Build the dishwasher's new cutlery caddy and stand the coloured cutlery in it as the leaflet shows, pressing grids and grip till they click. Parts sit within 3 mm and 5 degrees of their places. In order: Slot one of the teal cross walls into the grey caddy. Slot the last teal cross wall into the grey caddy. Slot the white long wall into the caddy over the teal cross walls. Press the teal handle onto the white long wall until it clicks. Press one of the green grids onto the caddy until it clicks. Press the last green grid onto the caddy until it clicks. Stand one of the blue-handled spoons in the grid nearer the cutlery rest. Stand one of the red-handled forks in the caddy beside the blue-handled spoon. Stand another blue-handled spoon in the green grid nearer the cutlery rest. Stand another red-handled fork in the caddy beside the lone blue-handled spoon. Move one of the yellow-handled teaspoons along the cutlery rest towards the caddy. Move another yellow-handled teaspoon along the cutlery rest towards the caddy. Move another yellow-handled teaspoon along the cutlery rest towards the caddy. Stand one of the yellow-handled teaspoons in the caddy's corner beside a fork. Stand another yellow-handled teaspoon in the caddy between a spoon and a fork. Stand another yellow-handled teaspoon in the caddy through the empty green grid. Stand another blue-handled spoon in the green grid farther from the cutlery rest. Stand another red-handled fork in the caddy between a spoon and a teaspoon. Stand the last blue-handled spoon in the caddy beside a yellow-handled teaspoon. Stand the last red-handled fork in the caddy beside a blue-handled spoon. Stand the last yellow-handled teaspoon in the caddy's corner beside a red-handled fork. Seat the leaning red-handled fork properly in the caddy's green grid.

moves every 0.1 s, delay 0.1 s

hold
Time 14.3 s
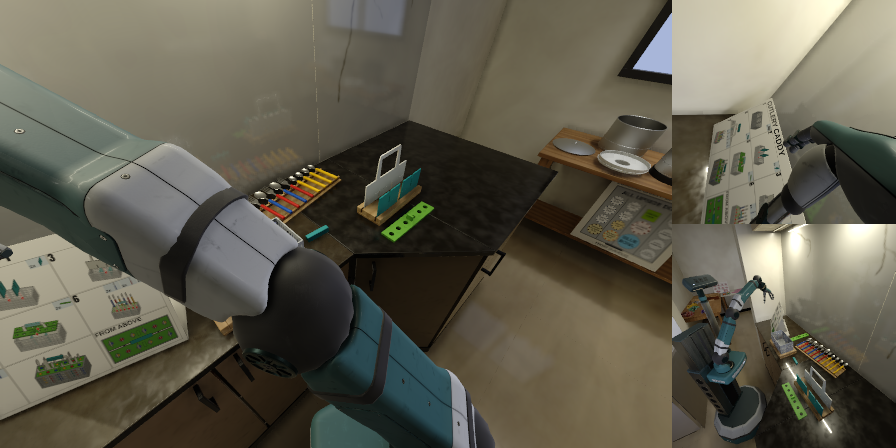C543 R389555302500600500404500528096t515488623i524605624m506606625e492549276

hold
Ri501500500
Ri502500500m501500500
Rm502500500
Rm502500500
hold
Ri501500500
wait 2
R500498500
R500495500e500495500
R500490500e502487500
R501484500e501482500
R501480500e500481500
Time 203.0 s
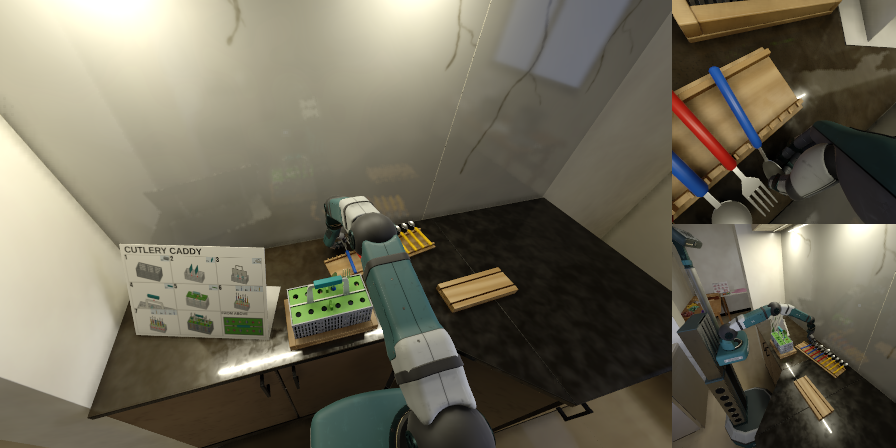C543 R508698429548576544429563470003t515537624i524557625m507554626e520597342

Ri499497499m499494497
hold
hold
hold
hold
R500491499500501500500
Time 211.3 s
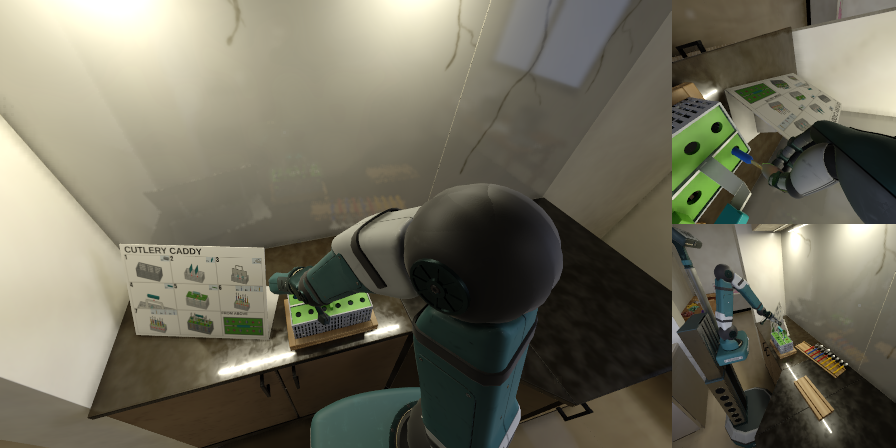C543 R471654352515572568402518502001t517538624i524557625m507552624e524536281

R498515495493501497500
R498507497
hold
Rt499509496m499497499
R500500499
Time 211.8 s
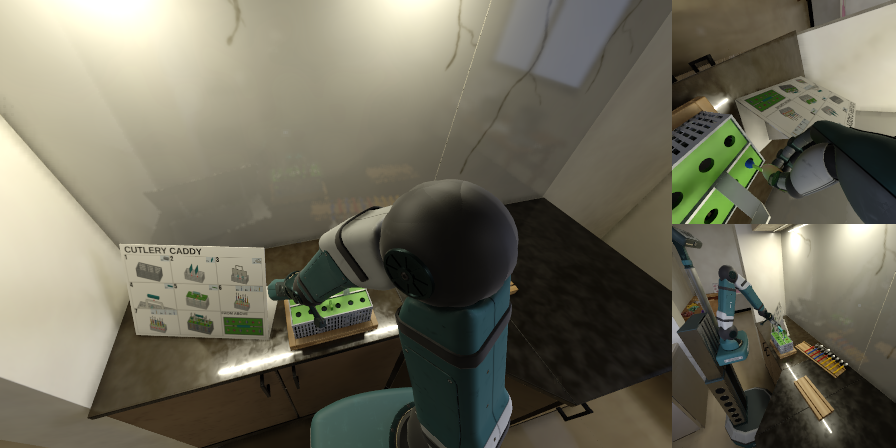C543 R470658351517576563402521502001t517539624i523557625m506552624e521537283

hold
hold
Rt498508498i500497499m500498500
Rt498506498m500499500
hold
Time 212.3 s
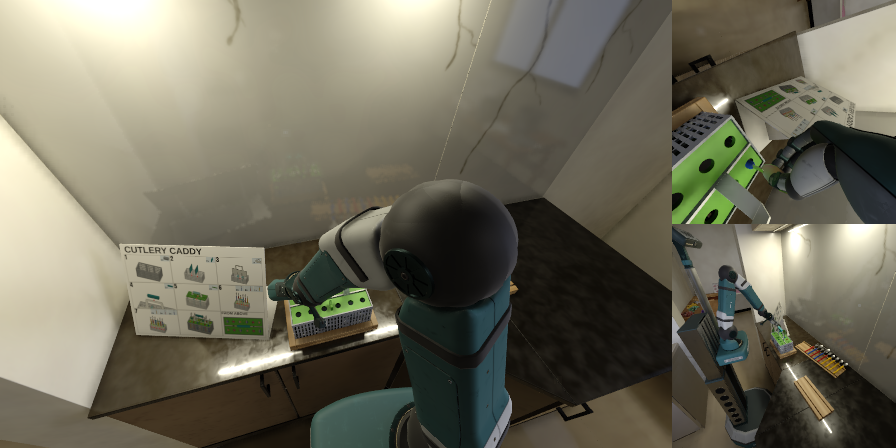C543 R470659351517576563402521502001t516538624i524557625m506553625e521537283

hold
hold
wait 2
R500502500
R500504500
hold
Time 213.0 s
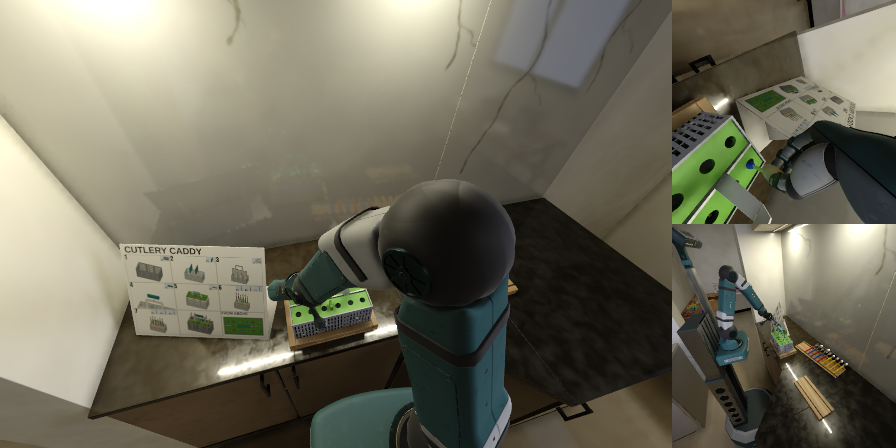C543 R470659351517576563402520502001t515538624i524556624m506553625e521538284

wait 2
Rt499504499i500499500
Rt500499500i500499500m500499500
Rt500498500i500502500m500502500
Rt500497500i500504500m500504500
hold
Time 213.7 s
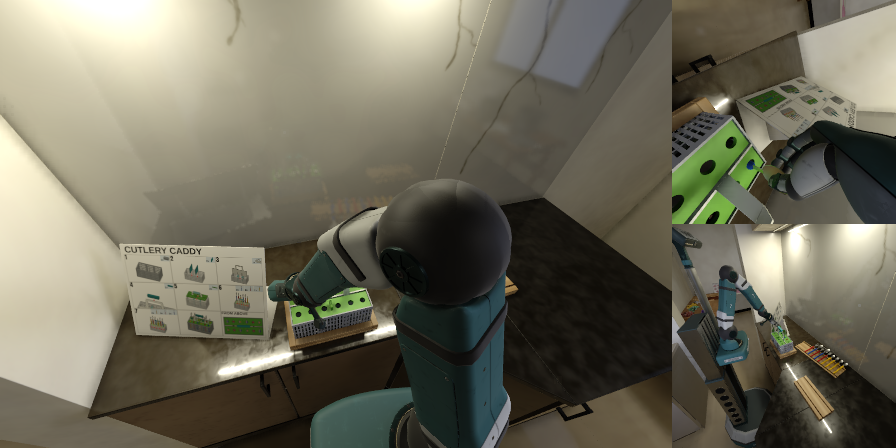C543 R470660351517576563402521502004t515536624i524557625m506554625e521538284

Ri500502500m500503500
Rt500499500i500499500m500504500
Rt500499500i500499500
R500493500
R500481500t500499500i500501500
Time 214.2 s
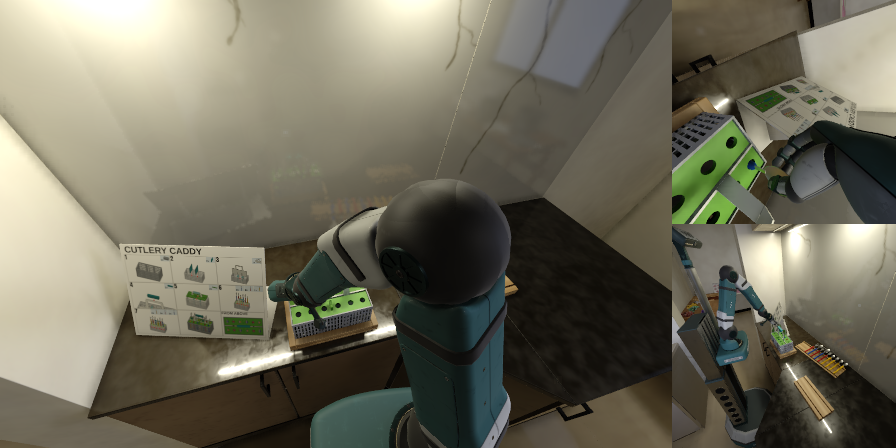C544 R470659351517576563402521502010t515534624i524559625m506559625e522537283

R502472504500500499500t500493500i500507500m501507500
R505467512500501498500
R509477524500502495500
R514495537499502492500m500502500
R517510545499501490500
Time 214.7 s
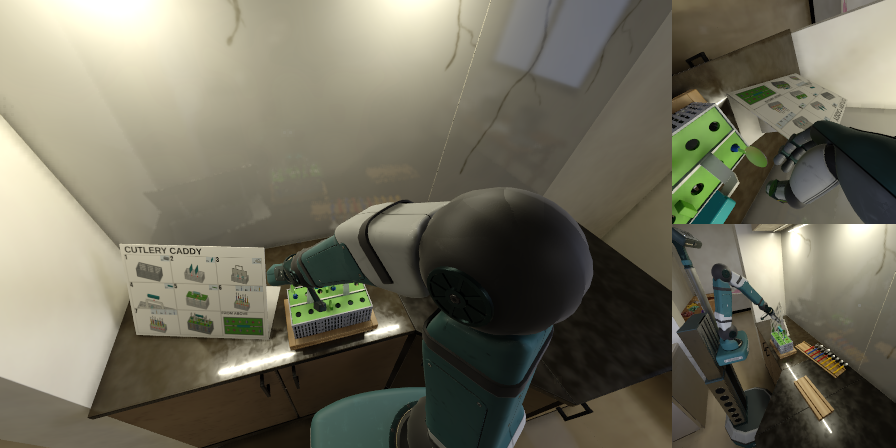C543 R473646358522575562403526503023t515528624i524566625m507566625e526535281

R520516546499500490500
R522519543498499490500
R523521541498497489500
R523522542498496489500
R524523541497496490500
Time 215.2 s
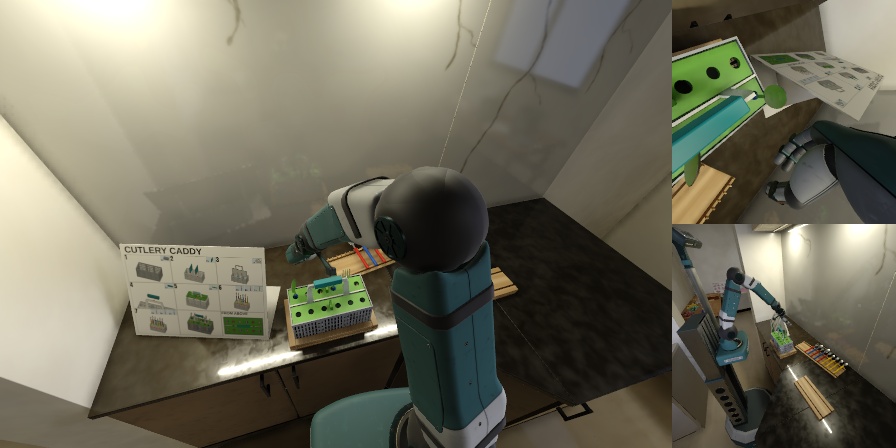C543 R485657384536571560411546498024t515528624i524566625m507566625e521543299

R524524540496496490500
R523524540496495491500
R522524540496495492500
R522524540496495493500
R522522540495495493500
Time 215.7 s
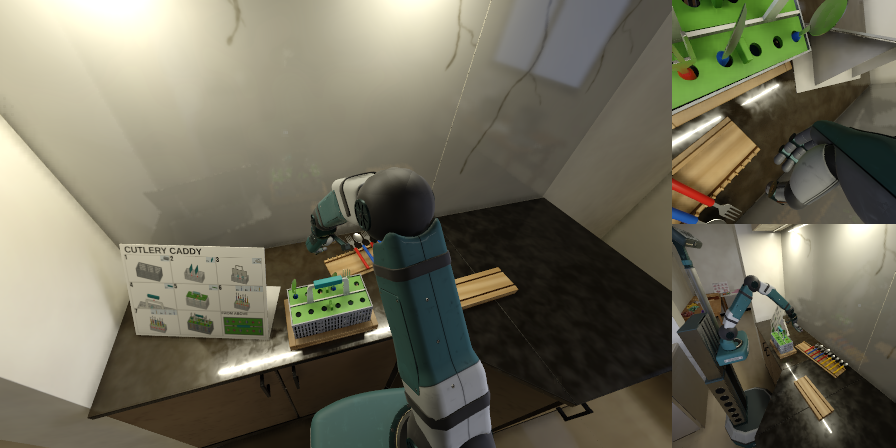C543 R497669403542570558420559487024t515528624i524566625m507566625e520558319

R523520541495495493500
R523519541496495494500
R522518540496495495500
R520519535496495496500
R516521528497496497500
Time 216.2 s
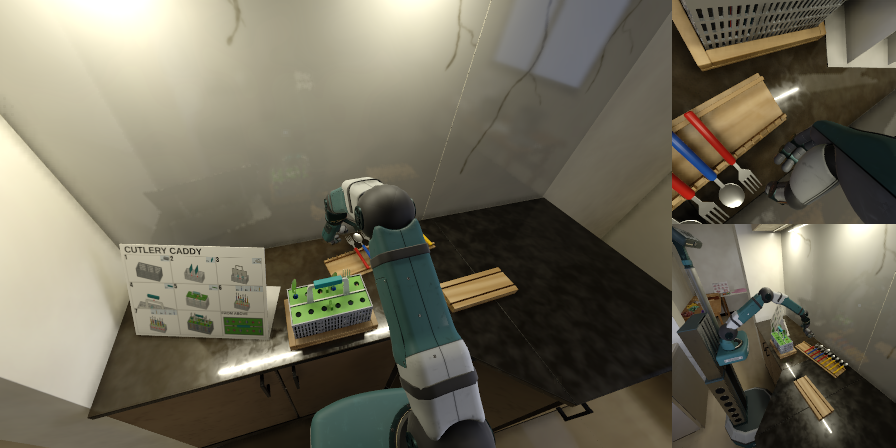C544 R510681427545571555430566473024t515528624i524566625m507566625e522579336

R511519519498498498500
R506516510
R503511503
R501505501501499500500
hold
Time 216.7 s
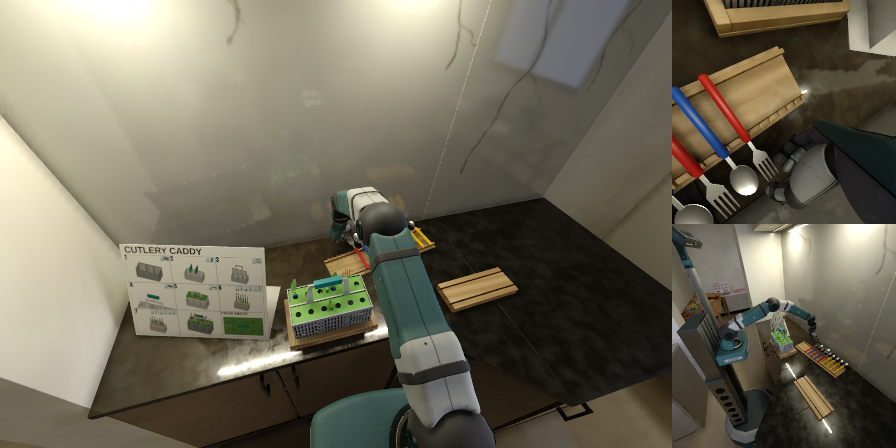C544 R513689433545571554431566470024t515528624i524566625m507566625e523588340

R500500499500500500500
hold
hold
hold
R499507500
R498515501
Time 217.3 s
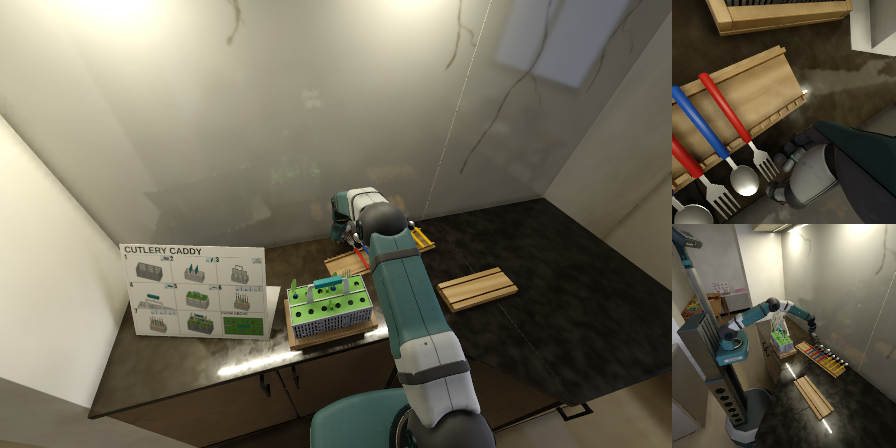C543 R513690432545571554432566470024t515528624i524566625m507566625e523589341

R499517501
R500515500
R502511500
R503506502500501500500
R504503502
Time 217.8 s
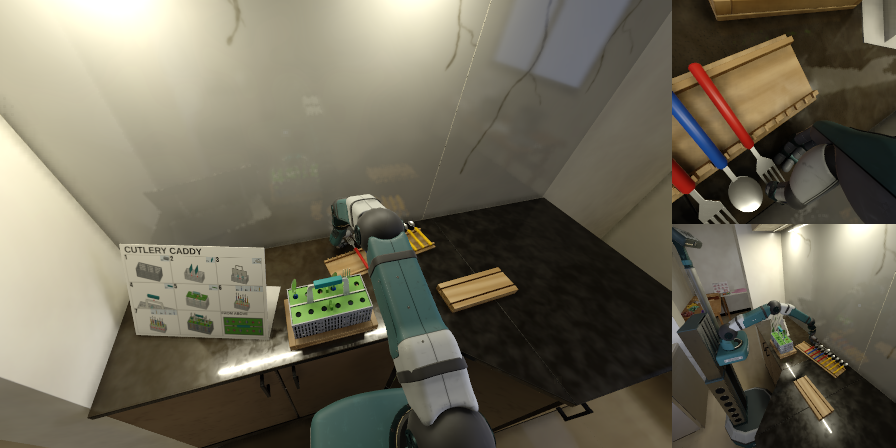C543 R513697433545571554431566470024t515528624i524566625m507566625e523594342

R505501502500501500500t500504500i500497500m500495500
R505500502
R504500501t500504500
Rt500503500i500497500m500498500
Rm500499500
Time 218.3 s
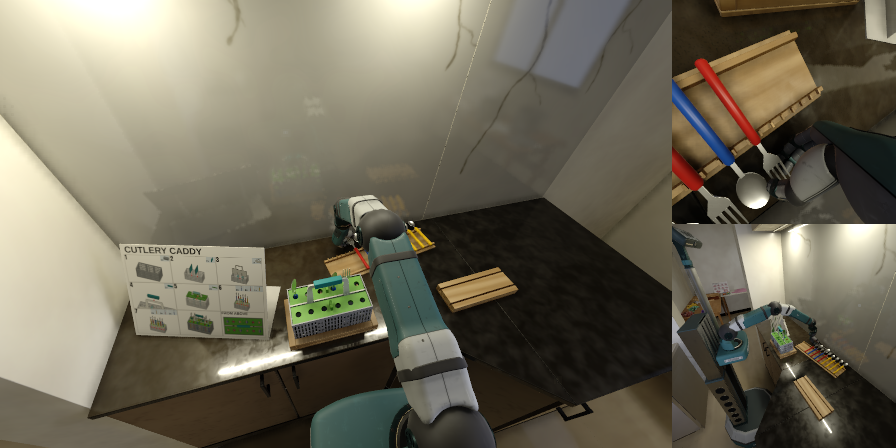C543 R515698434546571553431566471016t515532624i524563625m506561625e524595343

Rt500502499i499500500m500498499
Rt500501500i500498500m500499500
R500499500t500502499i499500500m500499499
Rt500502501i500497501m500497501
Rt500503501i500497501m500496501
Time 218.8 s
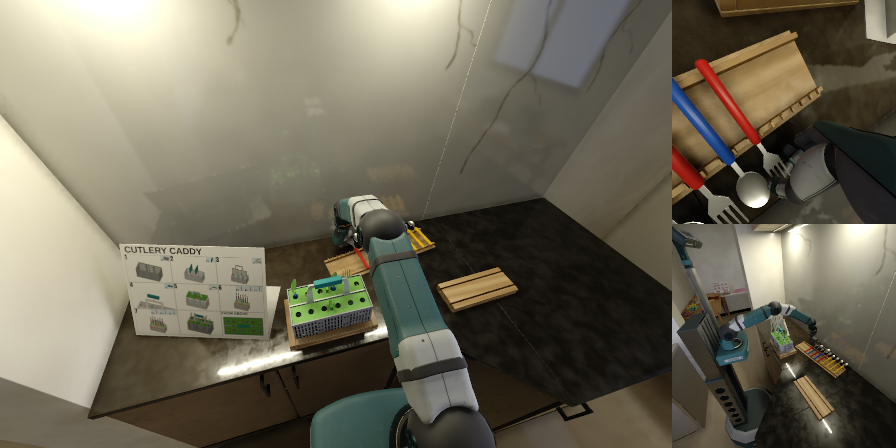C543 R515697434546571553431566471011t515534624i523561625m506560625e524595343

Ri500496501
Rt500504500i500494500m500495500
Rt500505500i500493500m500494500
Rt500505500i500493500
Rt500505500i500495499
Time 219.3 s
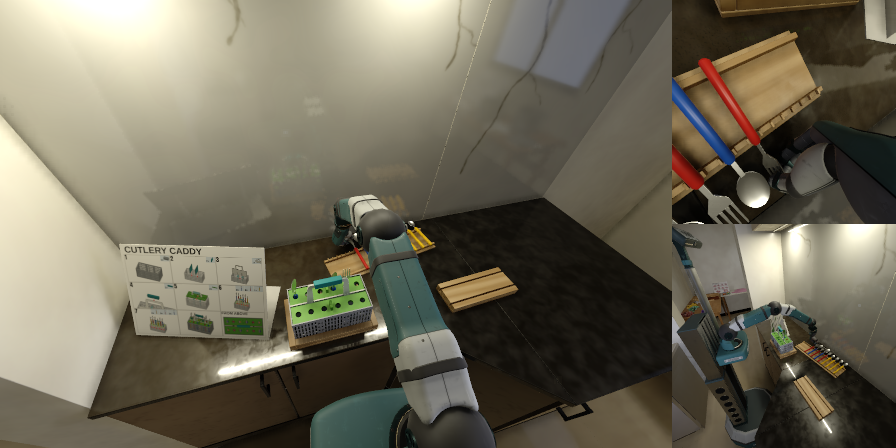C543 R515697434546571553431566471000t516538625i524553626m507553626e524595343

Rt500503499m500498499
Rt500507497i499496498m499496497
Rt501511496i498495498m499495497
Rt501511496
R500500500t501511496i499494498m500495498
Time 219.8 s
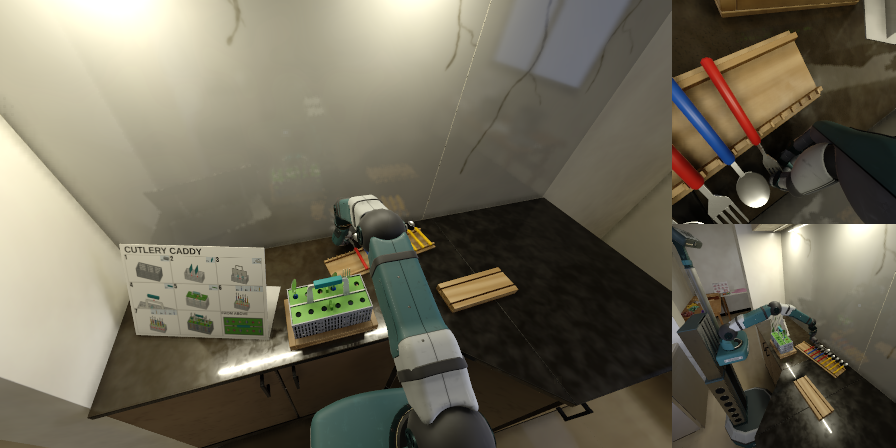C543 R515697434546571553431566471000t515540625i524552626m506552625e524595343

hold
Ri499494498
hold
hold
R500491500
R500482499
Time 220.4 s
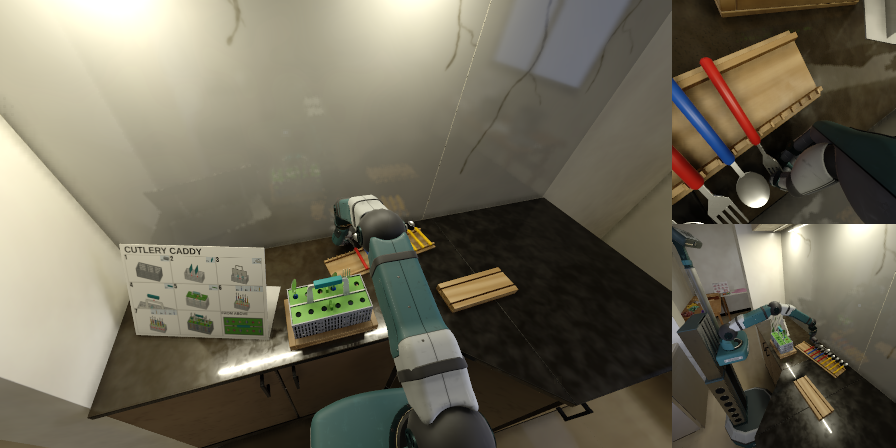C544 R515697434546571553431566471000t515540624i524552626m507552626e524594342

R500478499
R500478500
R501486500500501500500
hold
R500500500500500500500
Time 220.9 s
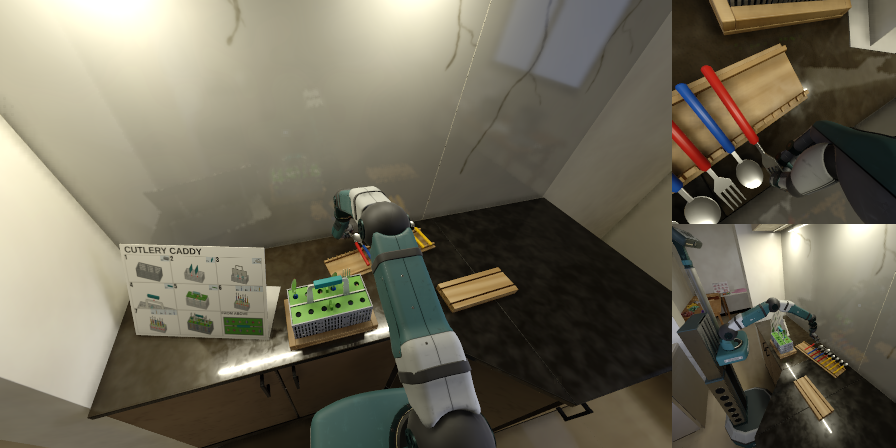C543 R515687434546571553431566471000t516540624i524553626m507551626e524588341

hold
hold
hold
R498490497
R494482493501500500500
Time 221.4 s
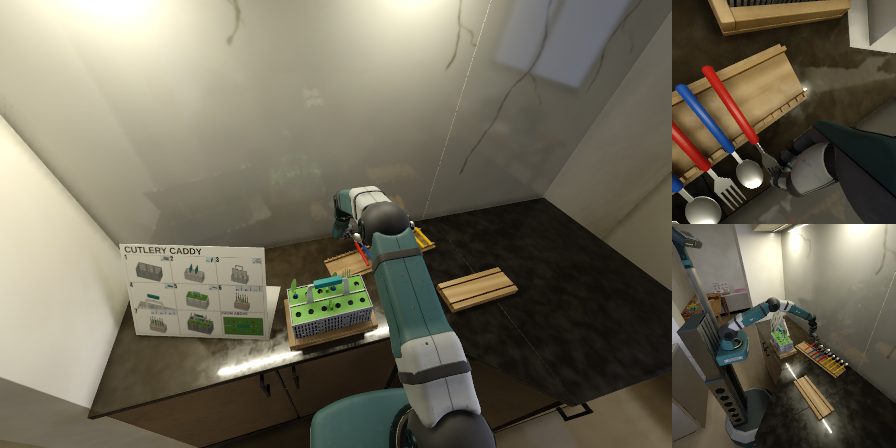C544 R515687433546571553431566471000t516540624i524553626m507551626e524587340

R485484484502500501500
R476492474502500502500
R471495470503500503500
R470495469504500503500
R470499471506499504500
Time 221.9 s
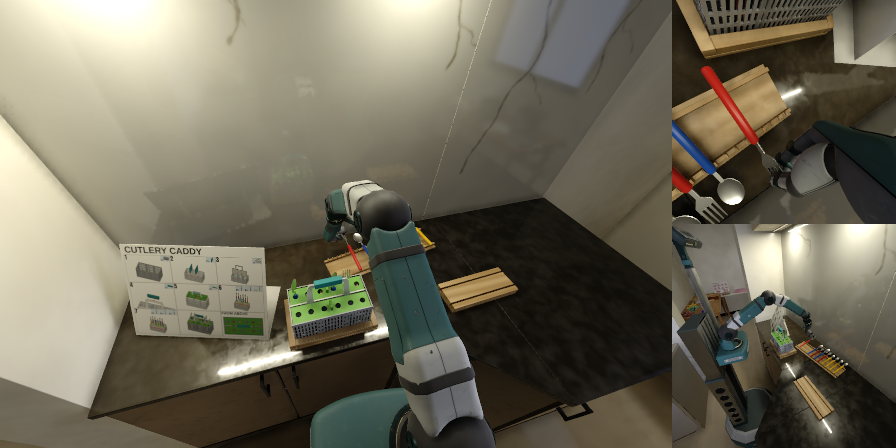C543 R504681422543570557428565475000t516540624i524553626m507551626e519572331

R471504474507499505500
R480505476506499504500
R489503476504499502500
R489494479501498501500
R485484484500497501500
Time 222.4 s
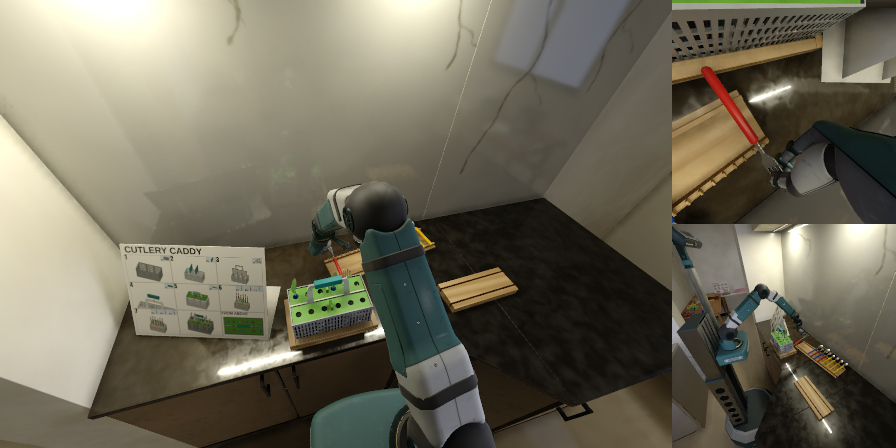C543 R493682408537566565425563480000t516540624i524553626m507551626e515564324

R485475486500501502500
R488467487500505504500
R491462486499508506500
R494462484499510506500t501510497i498493497
R496464482499510507500
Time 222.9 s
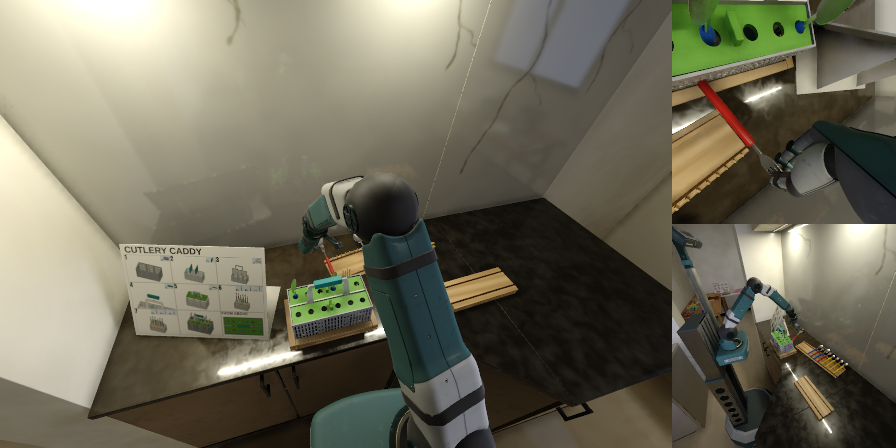C543 R486665401537569563419557486000t516540624i524553626m507551625e517553312

R498466479500510507500
R500467476499510507500
R501468474499511508500
R501472471499511508500m500498499
R501474471499510508500
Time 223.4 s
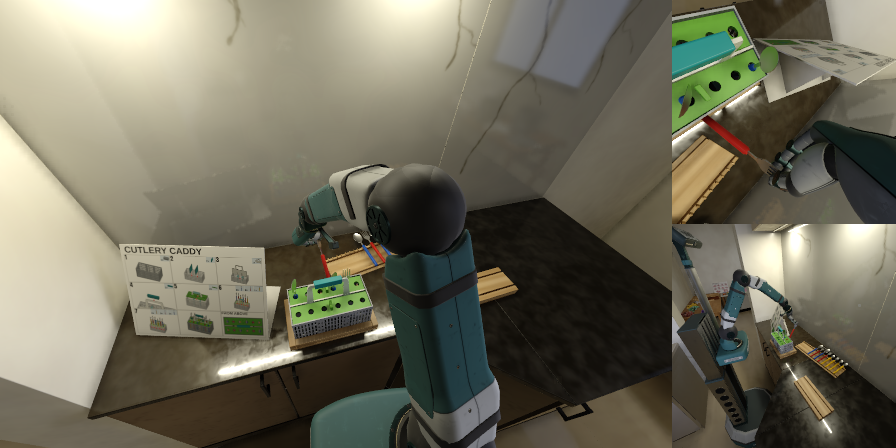C543 R486646385538575554410543504000t516539625i524553626m506550624e523541295

R497470484502506507500
R491468497505503506500
R487476498508501508500
R485485493510501510500
R484489485510500511500
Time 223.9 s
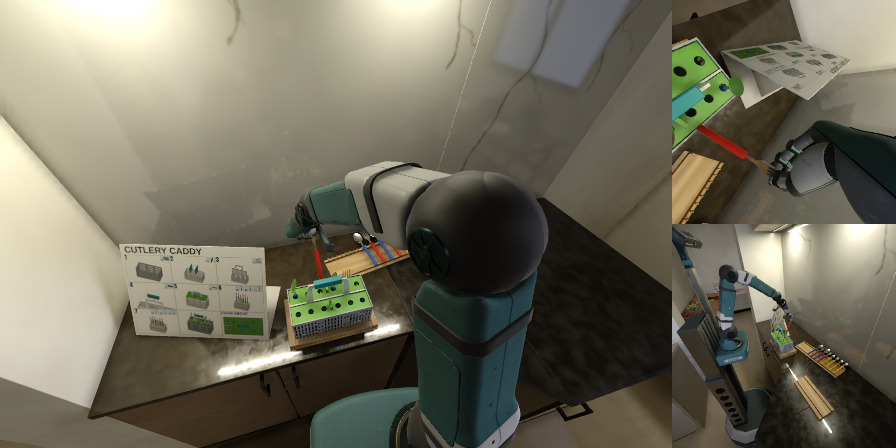C544 R481633381532574559406530514000t516539625i524552625m507551625e529536282

R484489479510499511500
R487491478508499510500
R491494480506499509500
R496499484503499506500
R499503487501499503500
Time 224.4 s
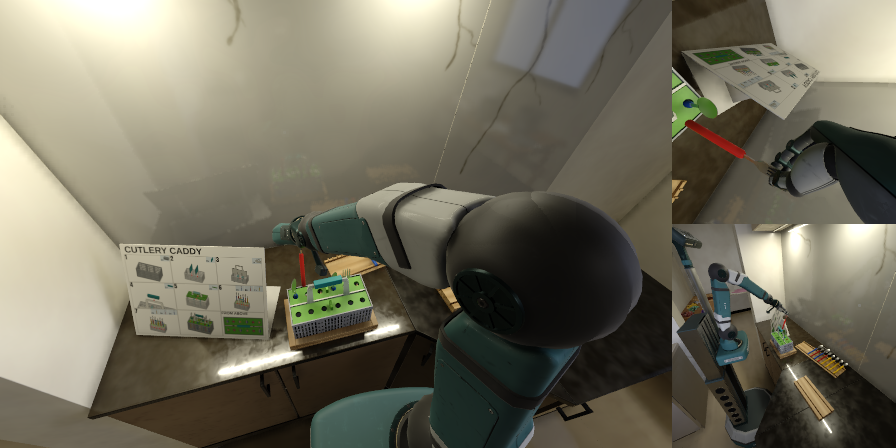C543 R474628371519569570402510516000t516539625i524552625m507551625e533533273

R500503493
R500501498
hold
hold
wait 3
R501500502503499500500
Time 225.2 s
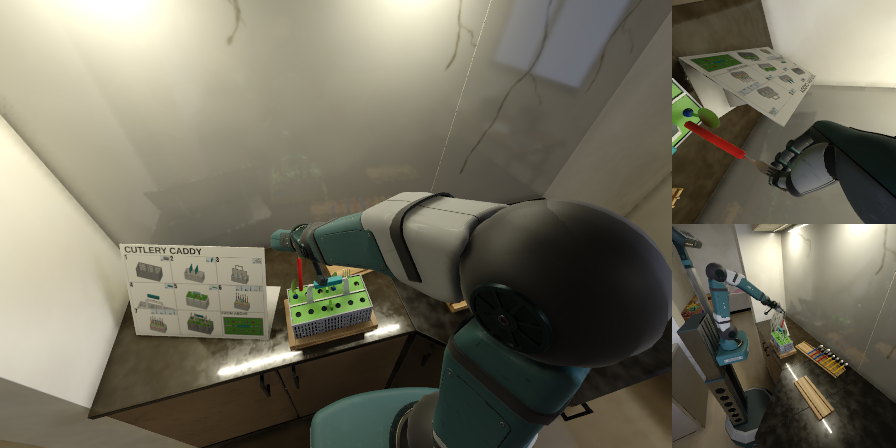C543 R474629368517569571402508516000t516539625i524552625m507552625e533533272

R502500505506499501500
R503499507507499501500
R503499506507499501500
R503500504506499501500
R502500503504499500500
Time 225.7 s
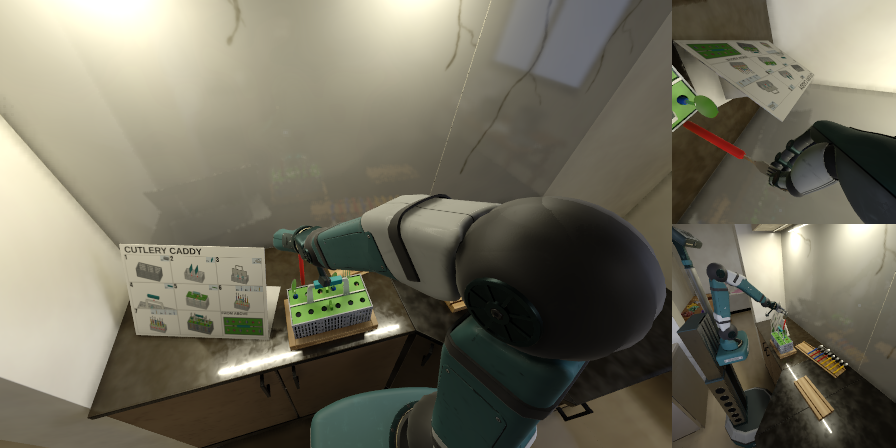C543 R475628371515561578401505515000t516539625i524552625m507552625e533533273

R501500502502500500500
Rt500512496i498495498
hold
hold
hold
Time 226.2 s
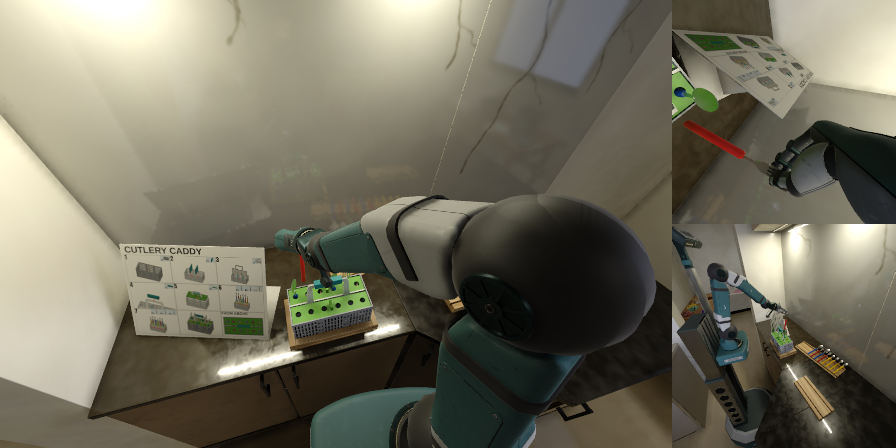C543 R475628372515559580401505515000t516540625i523552626m507552626e532534274

hold
hold
R504501492
R507502483500499500500
R509503480
R508504482500499500500
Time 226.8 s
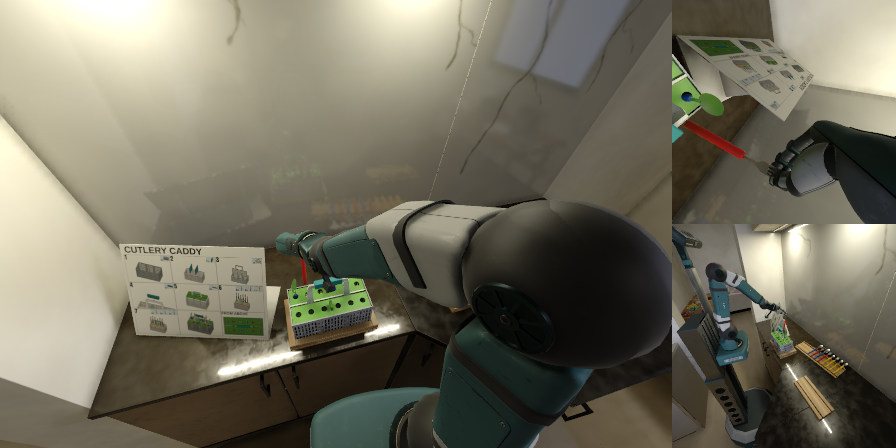C543 R477629367514558580401505514000t516540625i523552626m507552626e535533270

R506505487
R504505492
R502503496
hold
hold
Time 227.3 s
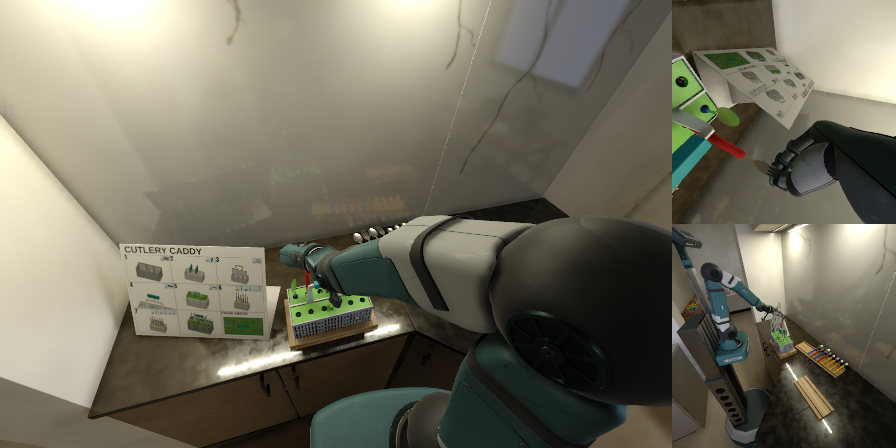C543 R480631362513559580401505513000t516540625i523552626m507552626e536533268

hold
hold
R500503501
R499506503
R498507504
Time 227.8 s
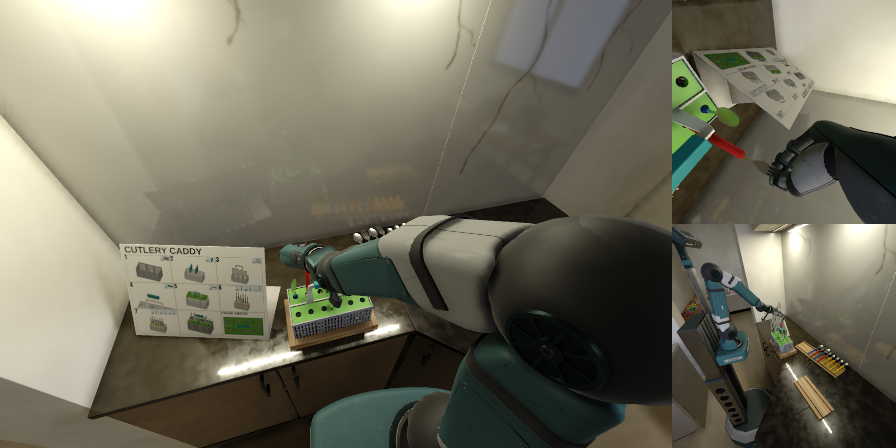C543 R480632362513559580401505513000t516540625i523552626m507552626e535533269

R498506504
R499505501
R500505499
R500503499i499495499m499495498
hold
